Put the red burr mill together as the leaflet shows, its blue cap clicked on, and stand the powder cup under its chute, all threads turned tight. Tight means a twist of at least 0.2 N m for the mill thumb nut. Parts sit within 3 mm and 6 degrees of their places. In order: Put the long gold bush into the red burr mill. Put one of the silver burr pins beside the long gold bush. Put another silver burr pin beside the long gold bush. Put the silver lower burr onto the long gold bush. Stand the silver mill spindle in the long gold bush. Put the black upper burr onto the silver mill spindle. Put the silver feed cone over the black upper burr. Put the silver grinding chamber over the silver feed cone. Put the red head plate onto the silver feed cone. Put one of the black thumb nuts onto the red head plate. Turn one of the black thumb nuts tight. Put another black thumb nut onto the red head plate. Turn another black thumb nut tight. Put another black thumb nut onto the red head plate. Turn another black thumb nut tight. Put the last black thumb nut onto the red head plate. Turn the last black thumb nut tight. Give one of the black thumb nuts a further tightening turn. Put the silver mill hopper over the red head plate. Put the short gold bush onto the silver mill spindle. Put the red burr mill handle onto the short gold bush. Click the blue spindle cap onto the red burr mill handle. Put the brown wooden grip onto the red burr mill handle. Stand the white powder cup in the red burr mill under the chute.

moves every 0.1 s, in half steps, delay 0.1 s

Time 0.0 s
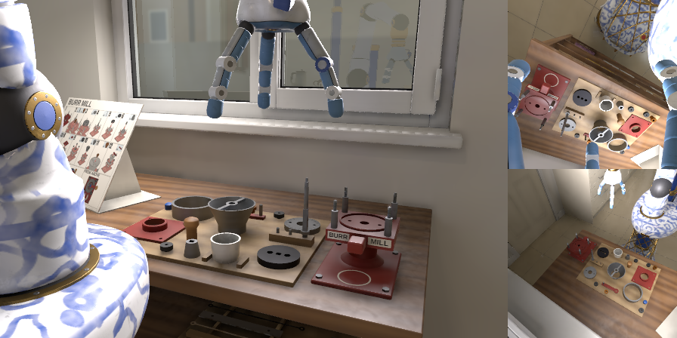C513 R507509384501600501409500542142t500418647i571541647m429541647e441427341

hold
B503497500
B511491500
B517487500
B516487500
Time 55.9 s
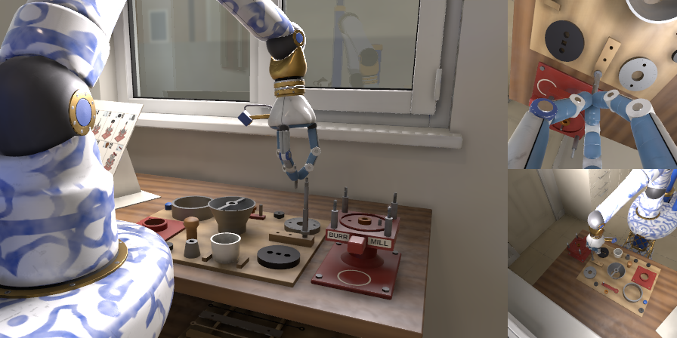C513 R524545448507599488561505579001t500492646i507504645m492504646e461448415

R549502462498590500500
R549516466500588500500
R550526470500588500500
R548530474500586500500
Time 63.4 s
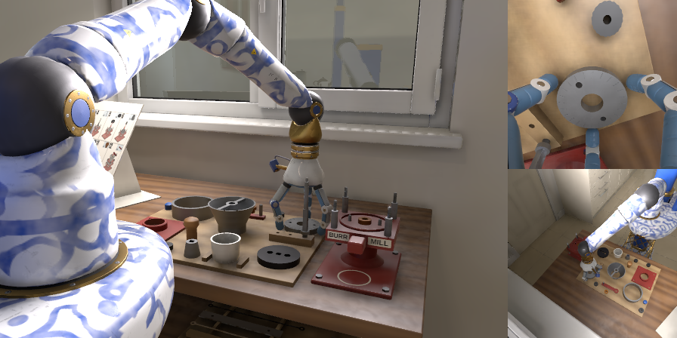C513 R529580471501600500597499523077t500453647i540523647m460523647e471475432

Rt500511498i486492497m514492497
Rt500522494i472484491m527484491
Rt500530491i464479485m535480485
Rm534480486
Ri465480486
Rt500528492
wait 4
R500496500
hold
hold
hold
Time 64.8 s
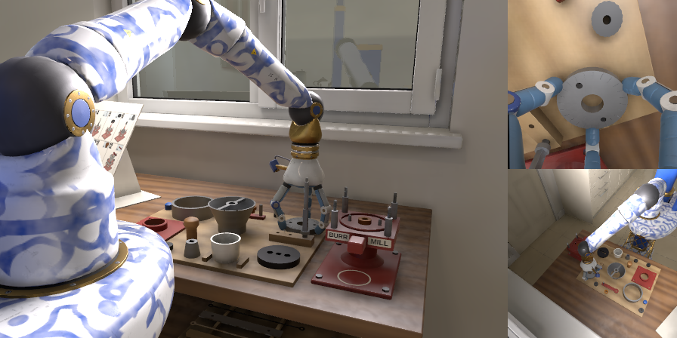C513 R529580471501600500597499523073t500455646i538523646m462522646e471475432

R500476498e490490499
R500452498
R500424498i466479486
R502404496
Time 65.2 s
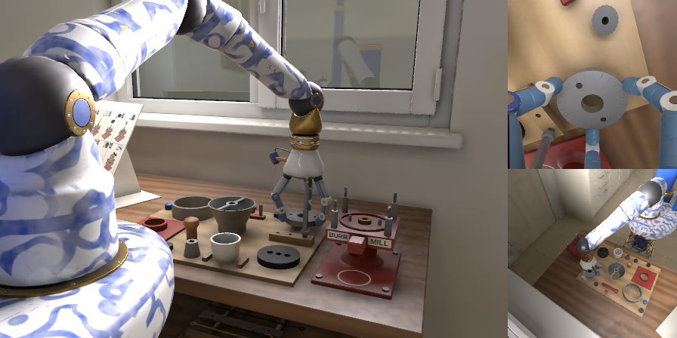C513 R529571471501600501597499523073t500455646i538523646m462522646e469471431

R507394487500502500500
R513394481500504500500
R522400468500506502500
R529408456498506502500
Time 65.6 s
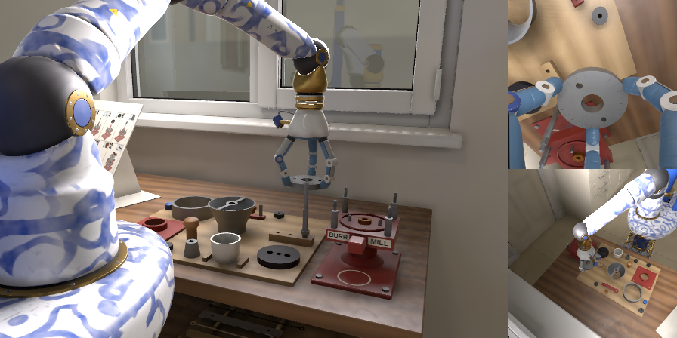C513 R532547465501600501598499520073t500455646i539522646m462522646e467460424

R537420441498506500500e508466469
R544440428e512474471
R552468420500506500500
R555494415500506500500
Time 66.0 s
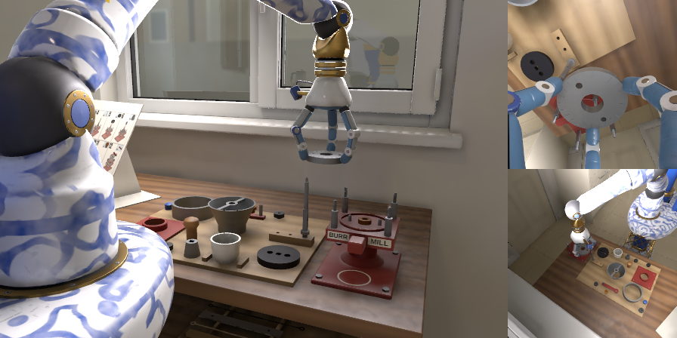C513 R541537452501600501599499516073t500455646i539522646m462522646e470453417

R554524417498506500500
R546548426498506500500
R536566443
R525574460500502500500
